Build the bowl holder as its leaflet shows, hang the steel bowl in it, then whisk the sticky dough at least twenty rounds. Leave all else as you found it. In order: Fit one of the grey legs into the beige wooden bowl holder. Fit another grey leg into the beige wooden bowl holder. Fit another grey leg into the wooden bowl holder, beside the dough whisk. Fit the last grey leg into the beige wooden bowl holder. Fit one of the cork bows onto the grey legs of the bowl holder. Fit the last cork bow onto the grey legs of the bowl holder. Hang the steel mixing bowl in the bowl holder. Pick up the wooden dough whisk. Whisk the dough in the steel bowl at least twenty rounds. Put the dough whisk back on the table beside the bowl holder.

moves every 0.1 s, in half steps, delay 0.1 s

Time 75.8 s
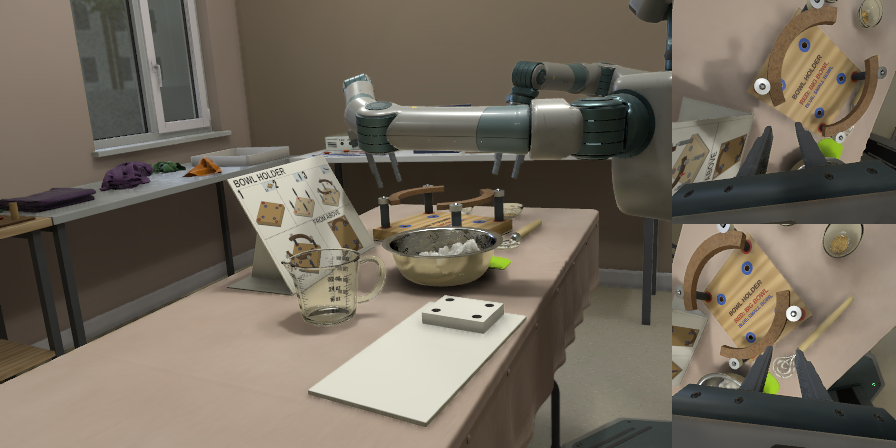C513 R605570651474597499597526499042e691513700 L528570652525597499597475499042e523525569

L504496495 B452516570
B453516569
B457514563
B464512553
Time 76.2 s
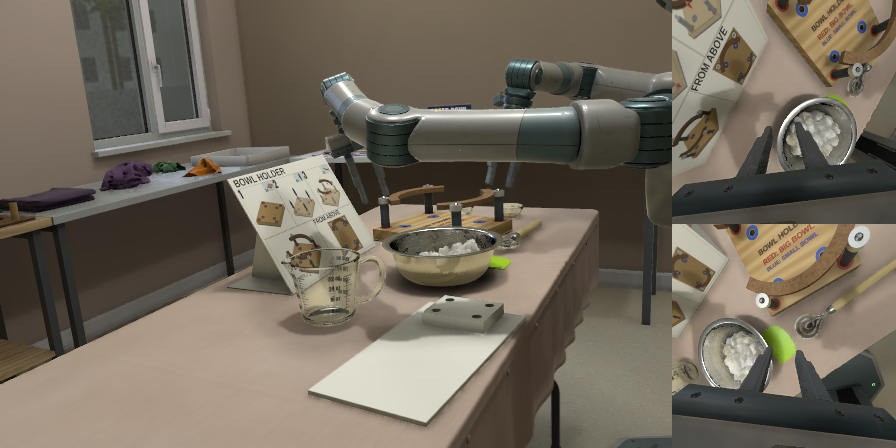C513 R593570613475597495595525518042e668513678 L517570599525597505595474517042e528525518

B475508539
B487505522
hold
hold
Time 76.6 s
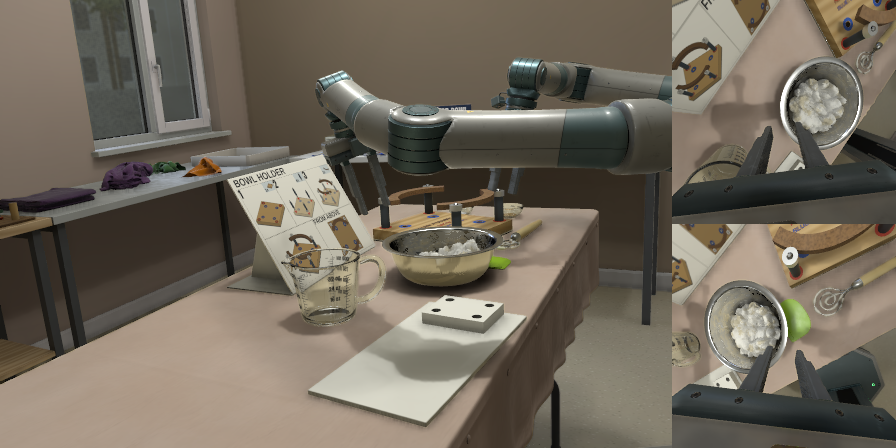C513 R591570598475597493593526525042e660513670 L516570579525597507594474525042e533525499

hold
hold
hold
L503496497500500500500
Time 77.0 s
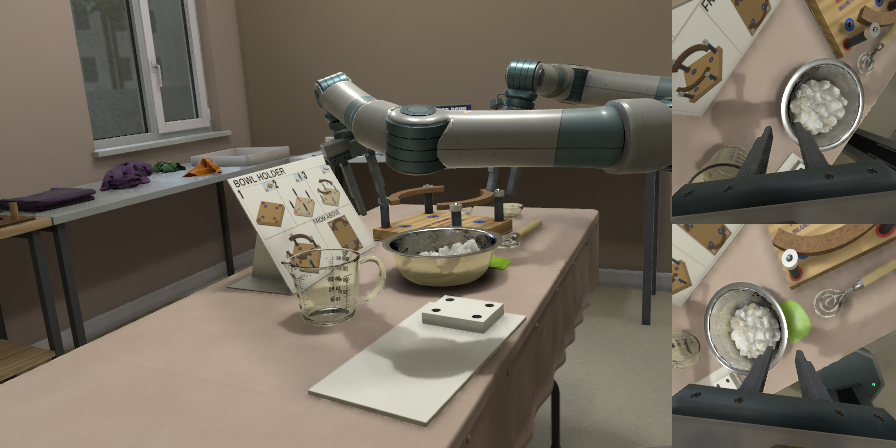C513 R591570599475597493593526525042e660513670 L516570579525597506594474524042e533525499

hold
hold
hold
hold
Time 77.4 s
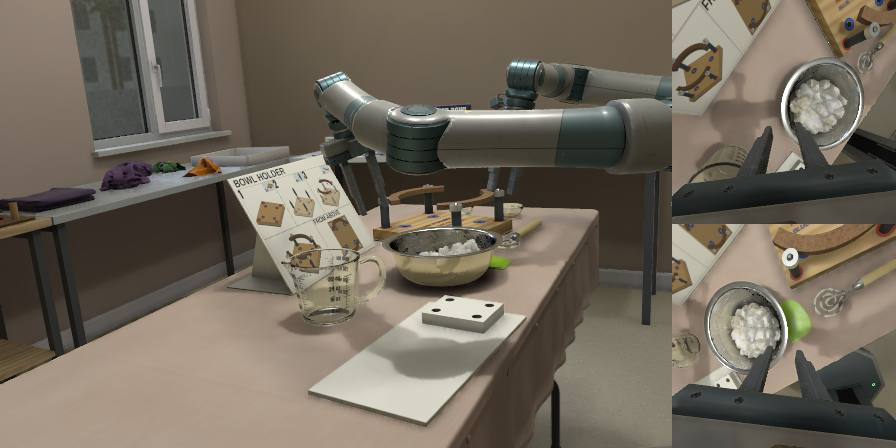C513 R591570599475597493594526524042e660513670 L516570580525597506594474524042e533525500

R503500500 L504498498
R498510499 L507508501
R496524499 L512524502
R488552495 L519552505
R482576493 L526576506
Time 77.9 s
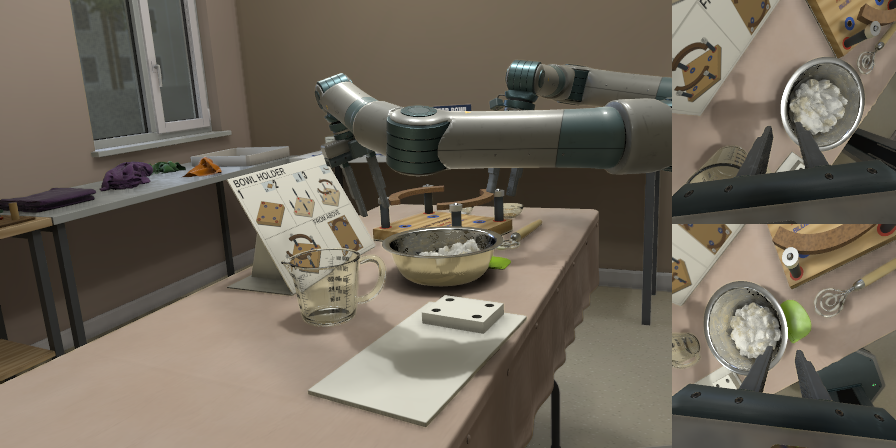C513 R590572599475597493593526525042e659515669 L517572580525597506594474524042e533527499

R478594492 L531592507
R477596494 L531596507
R478592492 L529592506
R479584493 L527584504e501538496
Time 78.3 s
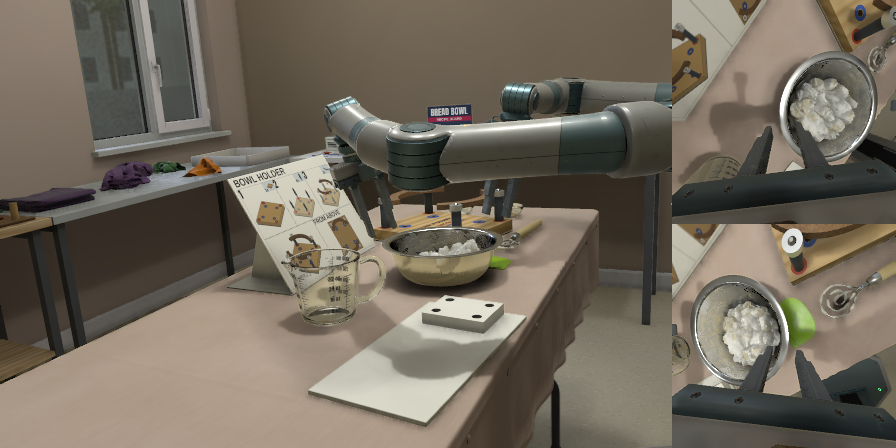C513 R586587598476597493594525524042e655525668 L521587581525597506594474524042e533535497

R484568494 L523568503
R490552497 L517550504
R496530499 L512528502
hold
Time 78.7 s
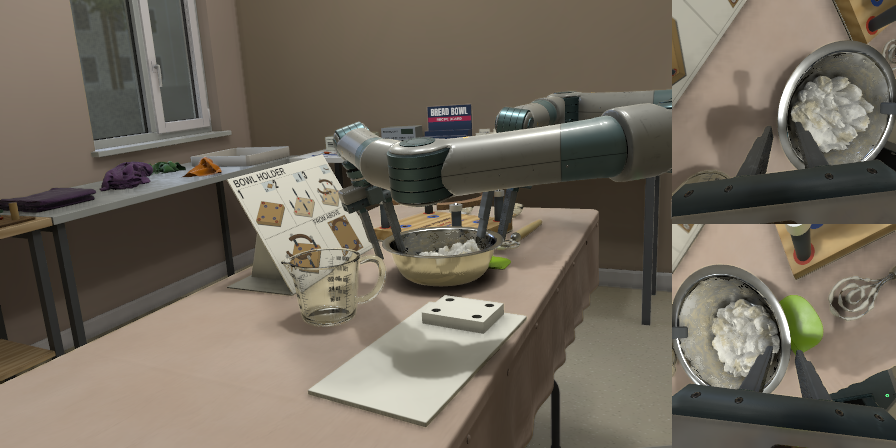C513 R583598597476597493594525525042e654532667 L524598581525597506593474524042e533539496

hold
R501498498502500501460 L503498500500500500460
R503498500500500500460 L502498501500500500460
R503498500500500500460 L503498503500500500478
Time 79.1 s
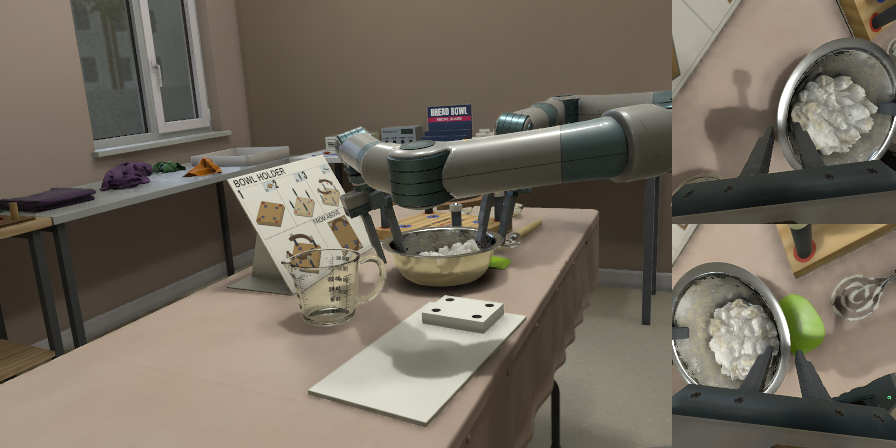C513 R583599597475597493593526525027e654532667 L524599581525597506593474525022e533539496

R503498500500500500490
R503498500500500500490
R503498500500500500490
L503498500
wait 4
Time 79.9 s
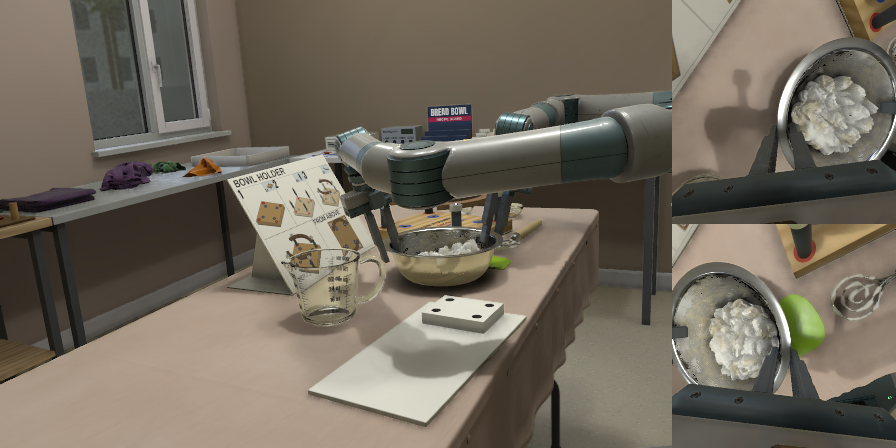C513 R583599597475597493594526524022e654532667 L524599582525597506594474524021e533539496

R503482500 L503482500
R503462500 L503462500
R503424500 L503424500
R503392500 L504390501
R506368499 L504366501
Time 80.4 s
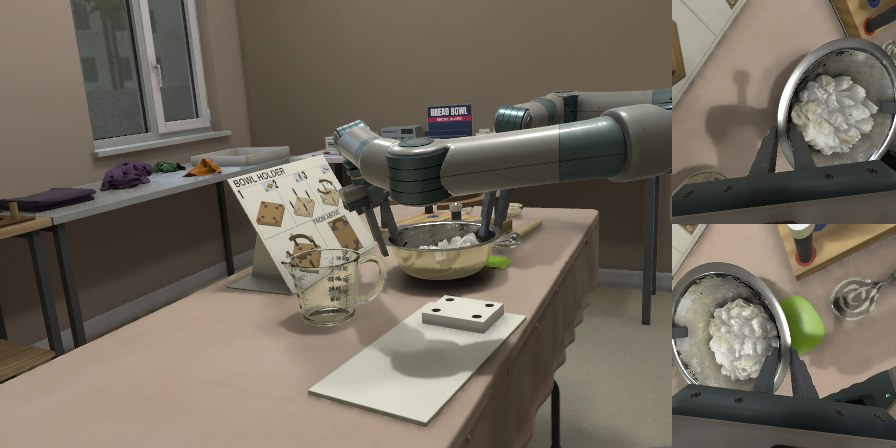C513 R583591597475597494594525524022e654527667 L524591582525597506593474524021e533536496

R506362499e507416495 L504360501e501436521
R505362504e508416494 L503360503e504434524
R505370512499498502500e515424497 L505368509500498500500e504436529
R507392545499492502500 L510392532500494500500e506448546
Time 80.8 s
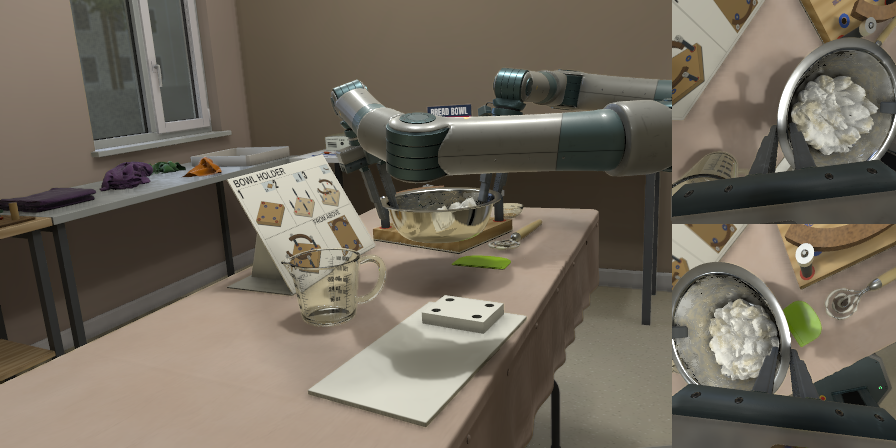C513 R583570597475597493594526525022e655513666 L524570582525597506593474524021e533526499

R512420583499488502500 L518420559500488500500e507460563
R516454619499484502500 L527454587500484500500e509476580
R518480639499480502500 L531480601500480500500e511486584
R517492646500480500500 L531492606502480501500
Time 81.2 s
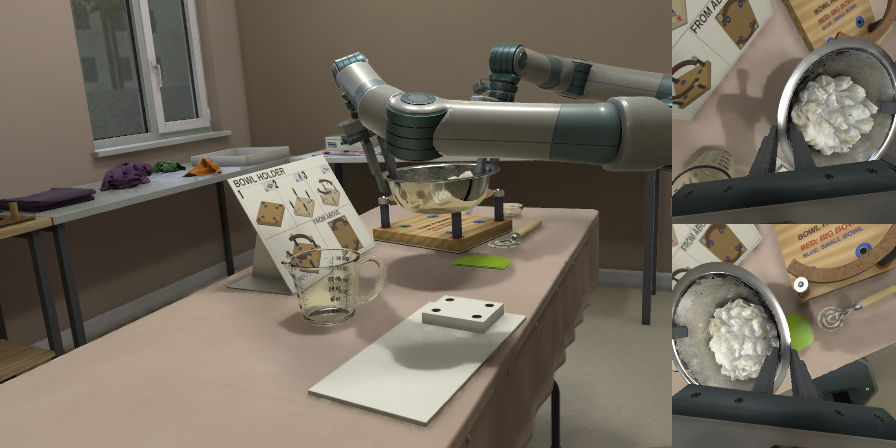C513 R584560614476597491591526532022e665511673 L527560594525597507591474532021e534520510

R517496643502480501500 L533496605502480501500
R517496643502480501500 L533496605503480503500
R517498643502480501500 L534498606503480503500
R515498645500480500500 L536498607502478501500
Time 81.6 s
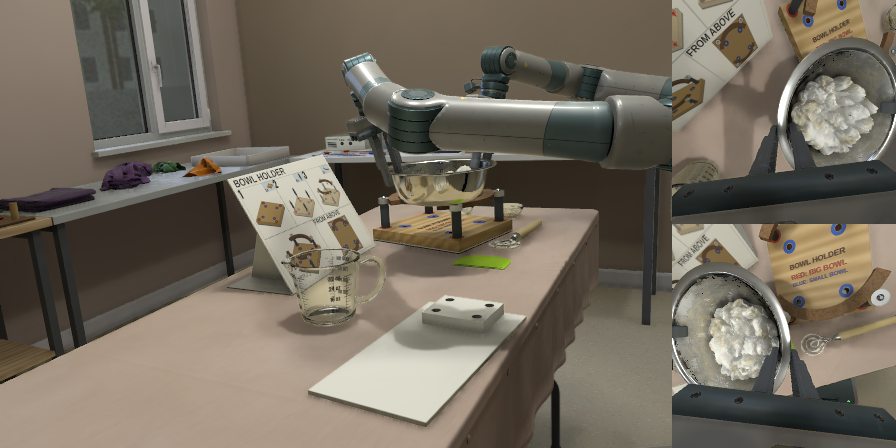C513 R586561637477597488587526543022e677516680 L532560611524597510587474542021e537519524

R512498645500480500500 L535498609502480501500
R511496644500480500500 L536498607502478501500e536490595
R511498644500480500500 L534498606503478503500e539490594
R511496641500480500500 L537496606503478503500e544488594
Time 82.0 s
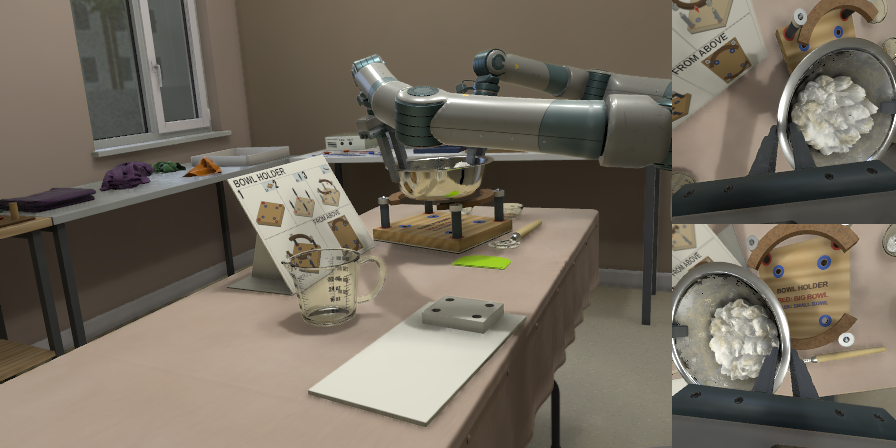C513 R588561661478597485581526553022e684519684 L537561628523597512581474553021e542518539

R511496641500482500500 L536496607503480503500e552492600
R511496641500482500500 L537496609503480503500e559492601
R509498640500482500500 L537500609503480503500e567494604
R507508636500482500500 L536508605503480503500e572498601
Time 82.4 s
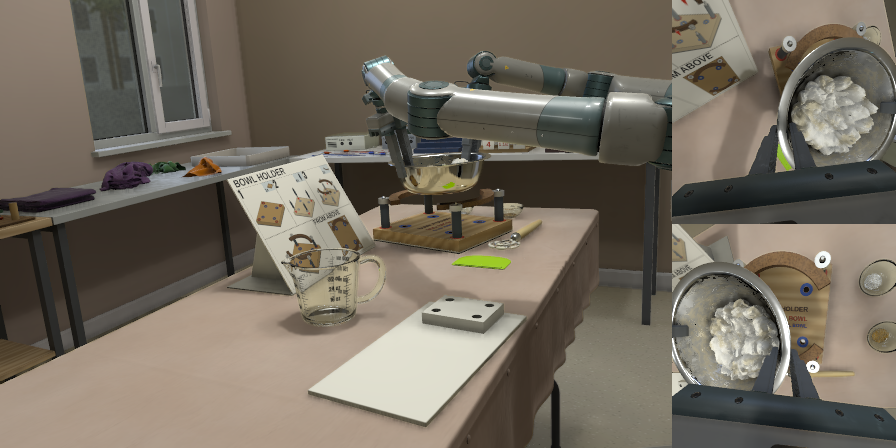C513 R590562685480596483574527562022e685520684 L543562646521597515574474562021e551516556

R506520624501484498500 L532522596503482503500e571506593
R503548591501488498500 L525550570505486504500e545526565
R502574554 L517574542e520544535
R501580521 L507582516503496503500e504552514
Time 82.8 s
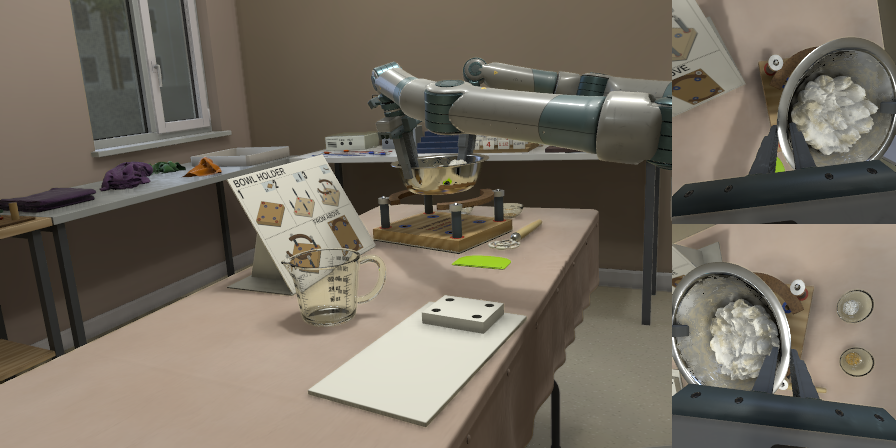C513 R590569702481596482568527568022e681522683 L547569660519597517569474568021e559518567

R499568504 L503568503e497544503
R500538497 L503538497e499526502
hold
L502498494
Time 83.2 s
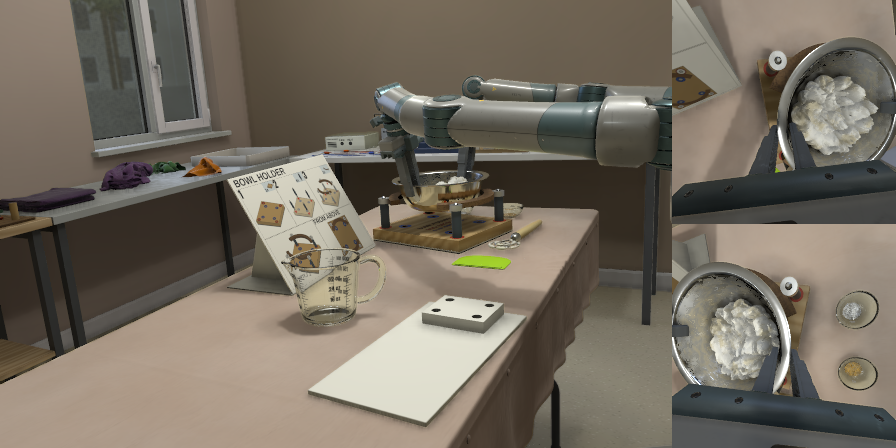C513 R590578704481596482567526569022e682527684 L548578661519597517568474568021e558524567

R501494493
hold
hold
R499508494 L501508496
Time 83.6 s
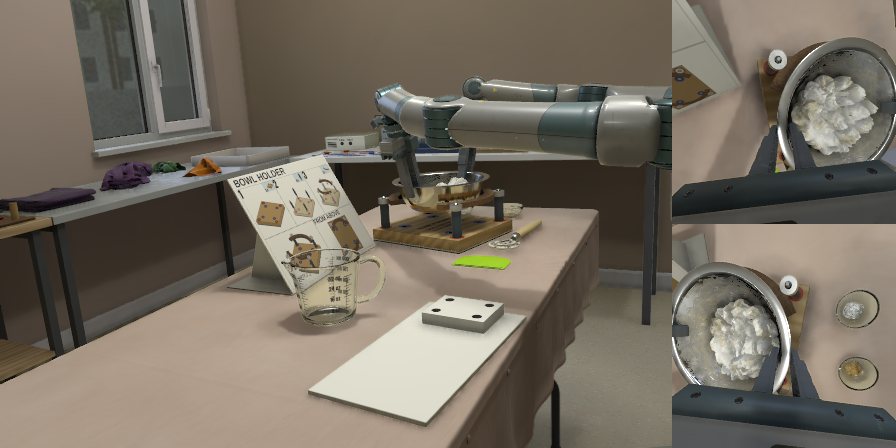C513 R590579703481596482568526569022e682527684 L547579661519597517568474568021e558524567

R498524493 L499524494
R498540493 L499540494
R498546493 L499546494
R501542493 L501542493
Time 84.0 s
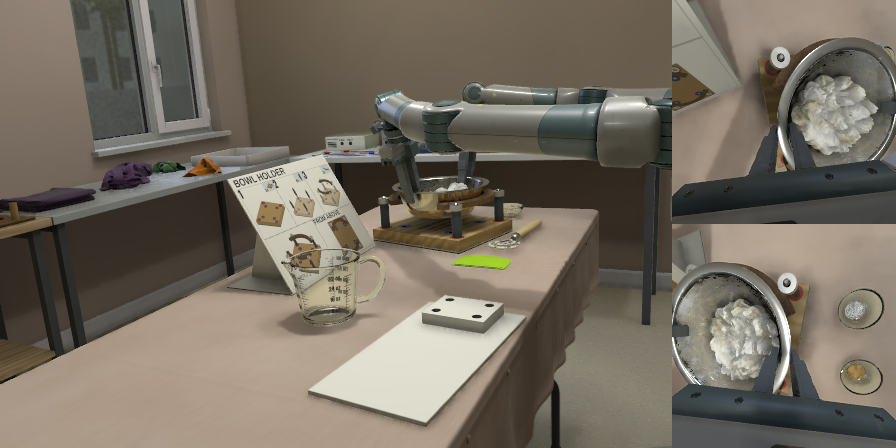C513 R590585703481596482568527569022e682530684 L547584661519597517569474568021e557528566

R501532493 L502532494
R499516494 L501516496
hold
hold
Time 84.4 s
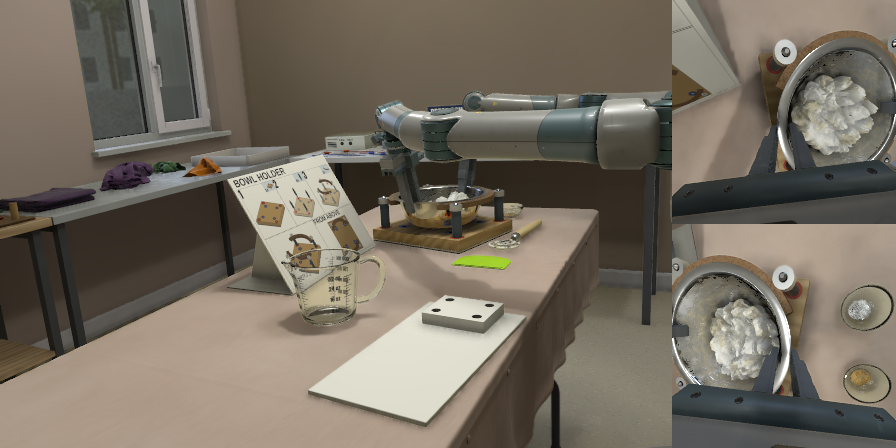C513 R590589703481596482568526569022e682533684 L547589660519597518569474568021e557531565

hold
hold
R501500496500502497521 L504500495502500501521
hold
hold
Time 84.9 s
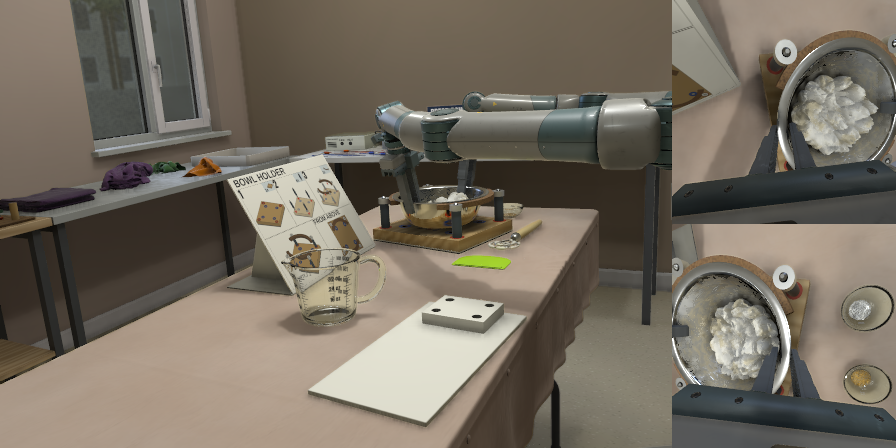C513 R589589703481596482568526569043e682533684 L547589660518597518569474568039e556531565

L500500497500500500500
R504492498 L498494496
R507474501 L498482496
R513442506 L495460491
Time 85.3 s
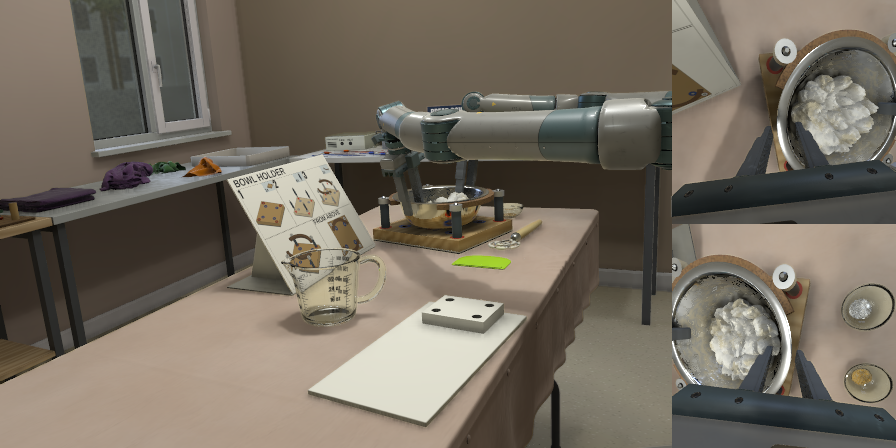C513 R590589703482597482568526568043e682533684 L547589660518597518569474568042e556531565

R520406511497502500500 L490434484
R525394498491508498500 L479416475
R527406470481518495500 L467406465e498446490
R524434442471526491500 L453418451
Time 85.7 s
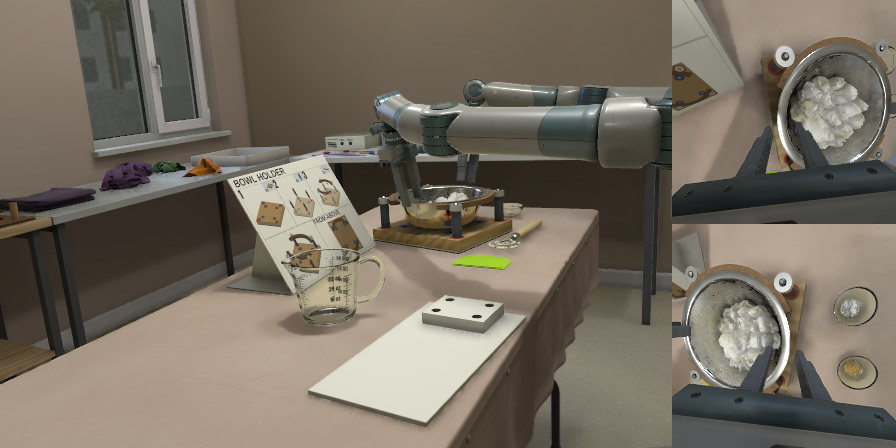C513 R593576704482596480570527566043e683525684 L545579658518597518569474568042e556524564

R521458427465532489500 L439442439
R519472420462534489500 L438468441
R519482420462534489500 L449486452500502500500
R521486421461534491500 L467494468
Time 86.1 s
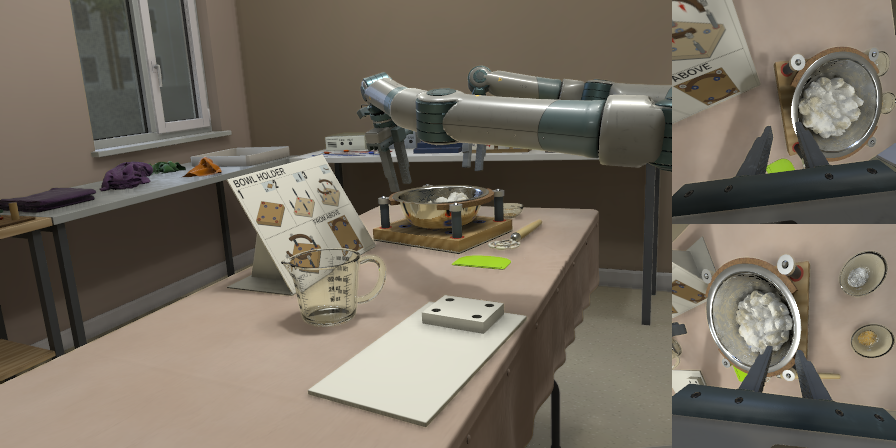C513 R596569693482592466582534547043e686527686 L535570650518597518569474568042e552520558

R520490423461534491500
R520492426461534491500e535528511
R519494427462534489500
R519500430462534489500
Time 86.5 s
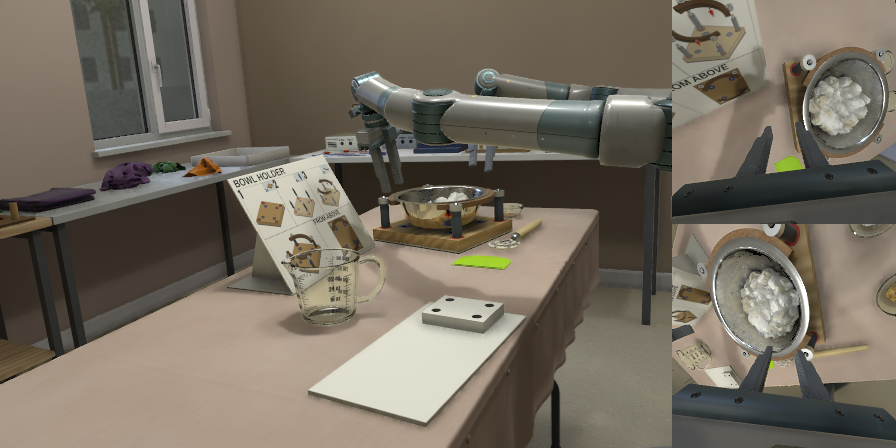C513 R599568681478584451590537522043e694531688 L532570647518597518569474567042e551520556

R520504431461534491500
R522510433461534491500
R522512435461534491500 L503498497
R523518438461532491500
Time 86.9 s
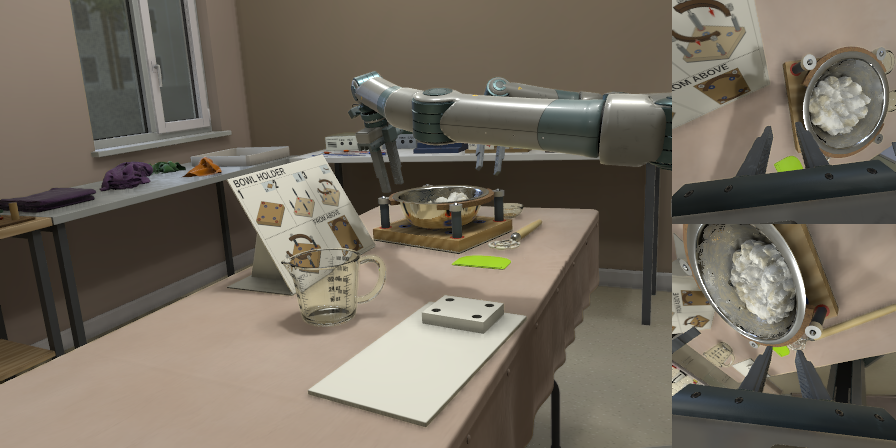C513 R602569670472574439594533497043e703538690 L532570647518597518569474567042e551520556

R523524441462532489500
R526534444462534489500
R528542448462534489500
R529552452461534491500
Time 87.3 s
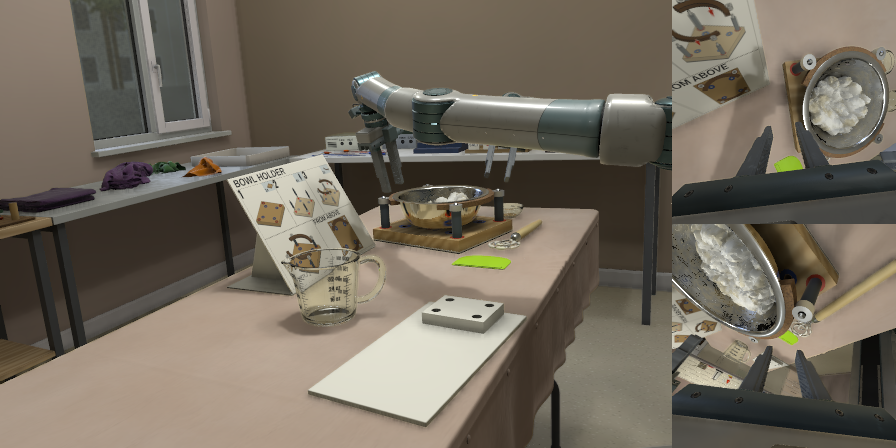C513 R606573661463562431593525473043e715547691 L532570647518597518569474567042e551520556

R531562456461534491500
R533576460461534491500e580562488
R535590467462534489500
R533590476468530492500
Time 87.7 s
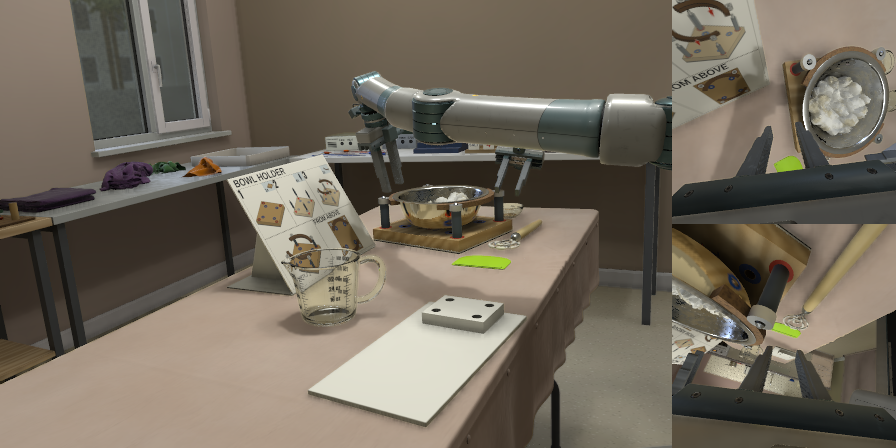C513 R611584654452549427587511451043e729557689 L532570647518597518569474567042e551520556

R527576483474522494500
R519552490483514496500
hold
R504510495
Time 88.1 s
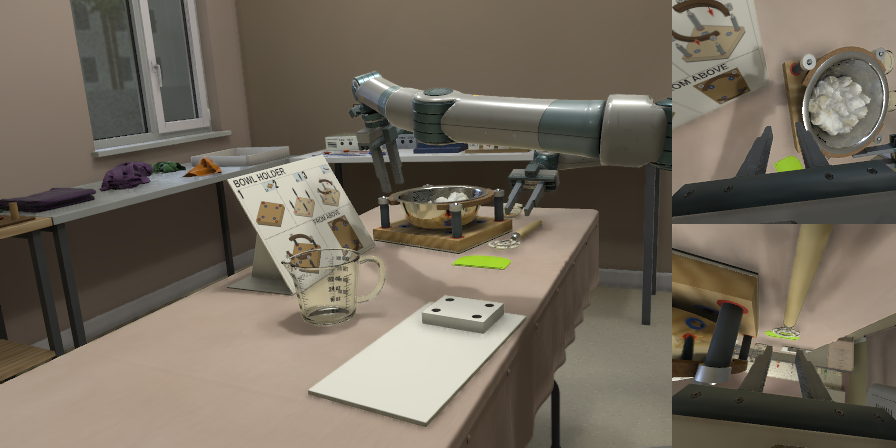C513 R615596652445540427580500440043e736563687 L533570647518597518569474567042e551520556

hold
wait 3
L501498496
R498498496 L499498494
L498498493
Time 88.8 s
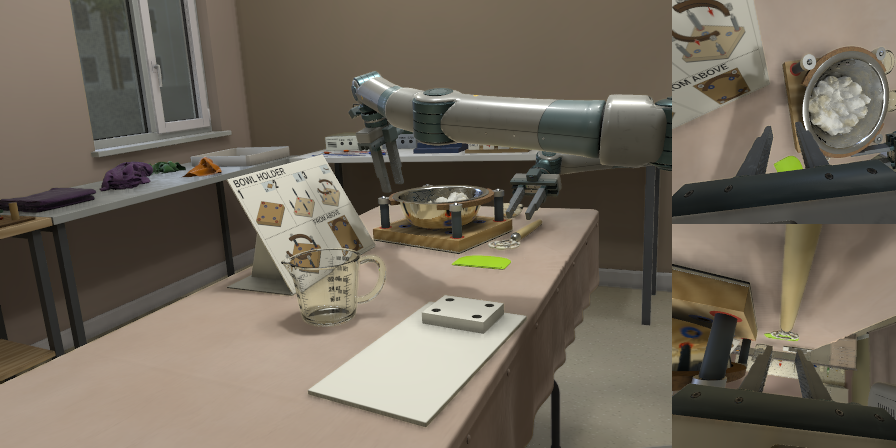C513 R615597652445539427580500439043e736564687 L532570647518597518569474567042e551520556

hold
hold
R500496497
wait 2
R498514496
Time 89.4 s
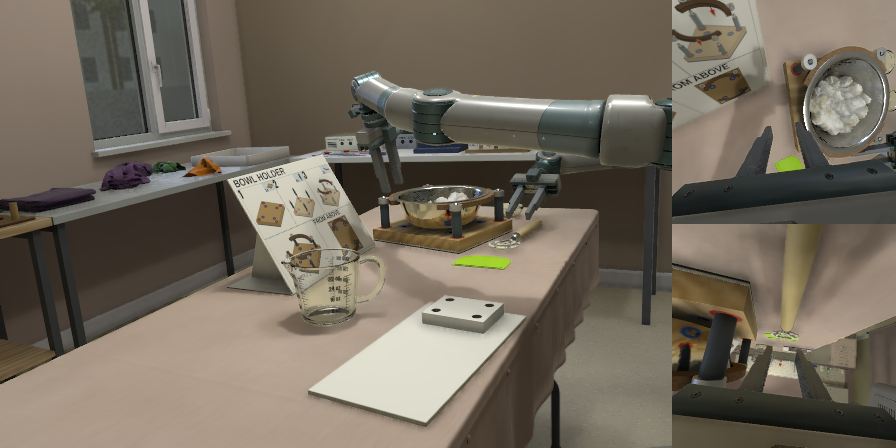C513 R615597652445539427580500440043e736564687 L532570647518597518569474567042e551520556

R498530496
R497552495502500501500
R498562496
R498560496
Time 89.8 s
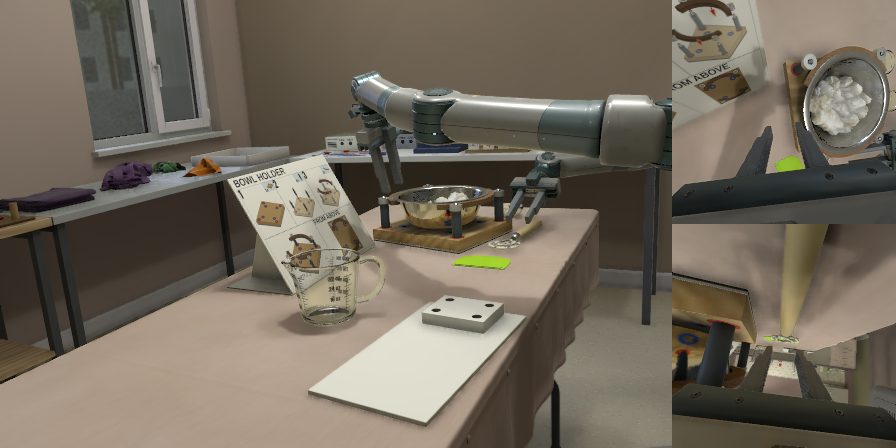C513 R614602651444539427580500440043e735567686 L532570647518597518569474567042e551520556

R500548497
R500530497
R500514497501500498500
hold
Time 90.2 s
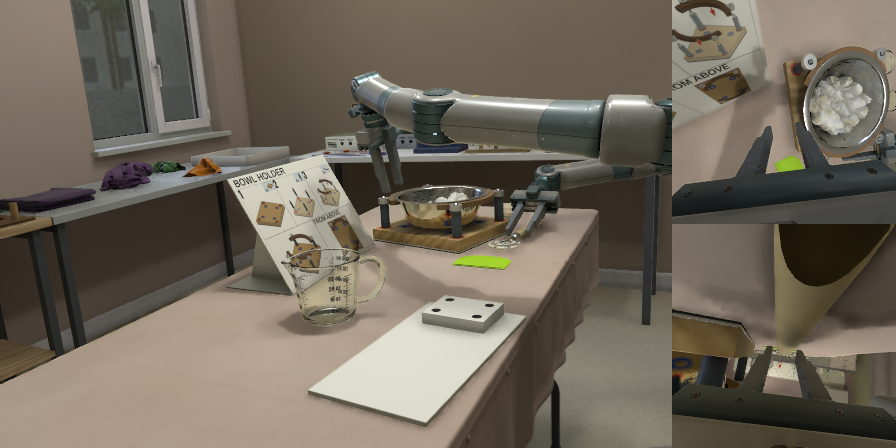C513 R614610651444539427580500440043e735570684 L532570647518597518569474567042e551520556

R500498497501500498460
R500498497500500500460
R500498497500500500469
hold
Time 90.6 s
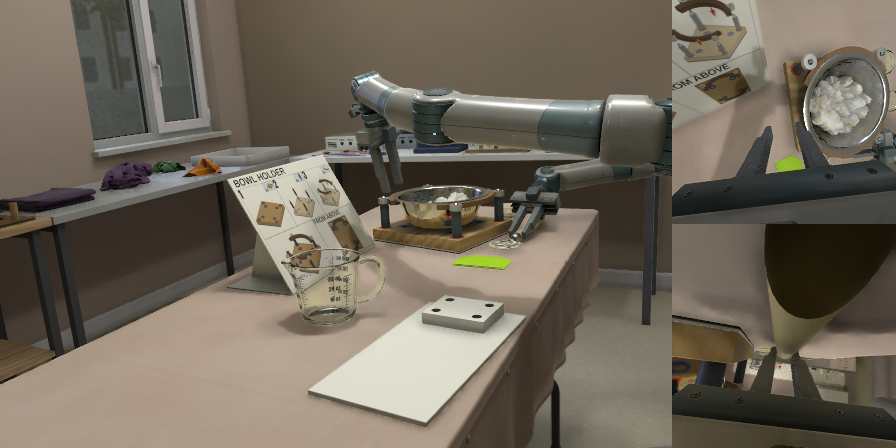C513 R614610651445540427580500440025e735570684 L532570647518597518569474567042e551520556

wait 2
R500482497
R500462497503500500500
R494428498509496502500e493458515
R487402497517494501500
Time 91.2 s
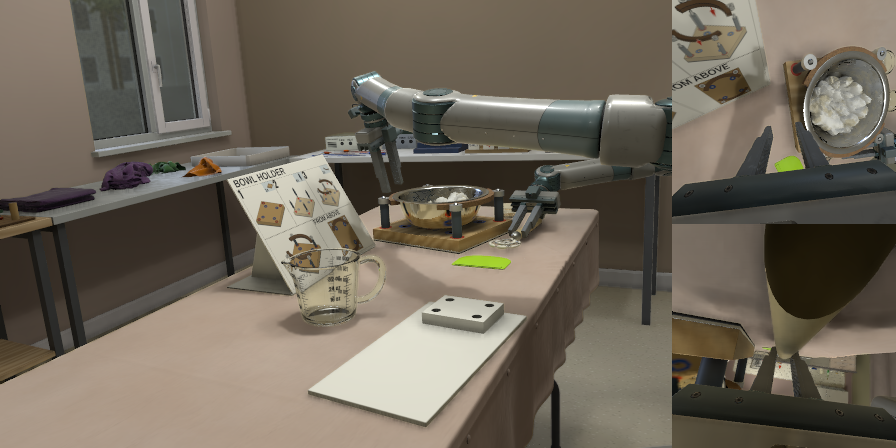C513 R614607651445540427580500440025e735568685 L532570647518597518569474567042e551520556

R477392497529488503500
R468396495538486501500
R464406496544484503500
R463414498547484503500
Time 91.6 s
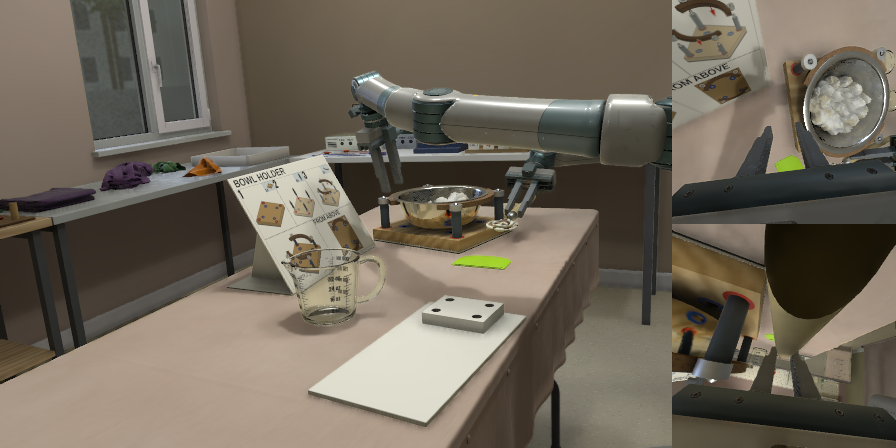C513 R610591651449551431583510446025e729556689 L532570647518597518569474567042e551520556

R463418498546482504500
R463420498547482503500
R462420499547482503500e431418508
R462420499547484503500
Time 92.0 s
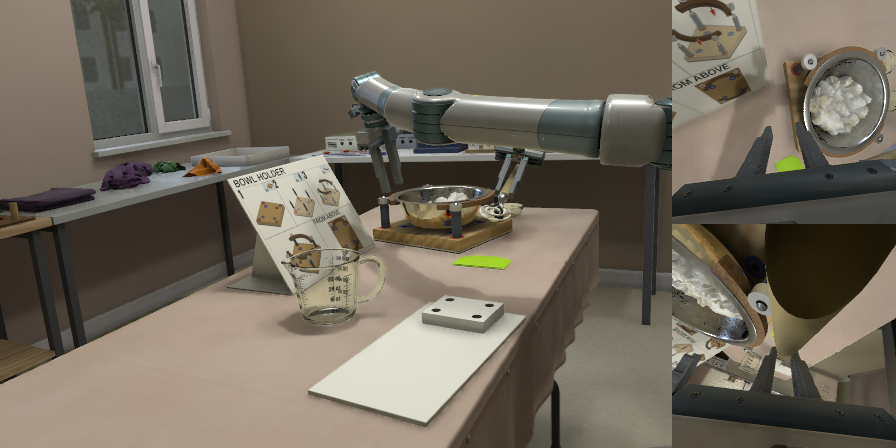C513 R604578651454566441588524459025e718544691 L532570647518597518569474567042e551520556

R463420501547484503500
R463422501547484503500
R465424505549482504500
R465430505549482504500
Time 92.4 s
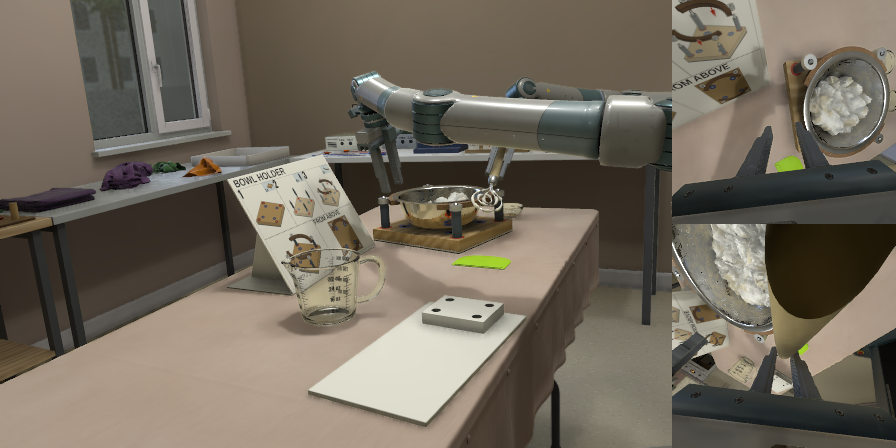C513 R598566651457579456590535475025e708530691 L532570647518597518569474567042e551520556

R468436507547482503500
R470440509547484503500
R470444511546484504500
R471450513546484504500
